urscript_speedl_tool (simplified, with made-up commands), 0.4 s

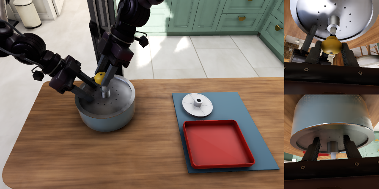R -162 435 405, 65 76 -2, 4 0 100, 50. L -116 369 405, -47 84 -28, 51 0 -86, 42. Base. Camera 530, 1 74 67, 100 -2 0

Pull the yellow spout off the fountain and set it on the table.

right: speedl(in_tool([0.000, 0.000, 0.000, 0.00, 0.00, 0.00]), a=5)
right: rq_move(138)
left: speedl(in_tool([0.001, 0.003, 0.000, 0.00, 0.00, 0.00]), a=5)
left: rq_move(180)
set_base([0.000, 0.000, 0.000])
